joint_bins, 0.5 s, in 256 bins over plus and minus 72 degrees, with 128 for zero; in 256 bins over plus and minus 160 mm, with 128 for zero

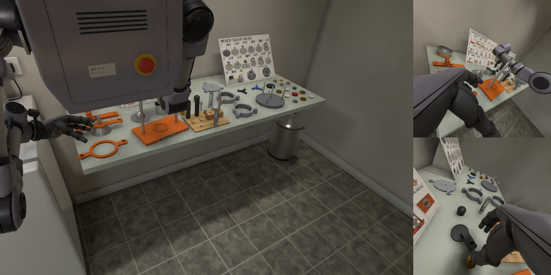R joints 19 2 75 -37 -98 109, 496 -407 871, 16 -7 -98, -36 -93 1, 52, tips 15 14 124, 24 81 126, 5 80 125, -11 40 66, -27 38 60. L joints -35 11 138 69 -70 10, 226 74 951, -33 -84 -44, -94 34 6, 96, tips 15 12 123, 26 -105 124, 5 -106 125, -16 -106 122, -40 -102 103. Torso joints 598. Base. Camera -607 117 1479, 68 -44 -58, -51 -86 6

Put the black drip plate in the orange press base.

138 130 105 136 123 162 115 128 129 128 128 126 128 128 126 128 128 128 129 128 128 128 128 128 128 128 128 128 255 128 128 128 128 128 128 128 128 128 128 128 128 128 128 128 128 128 128 128
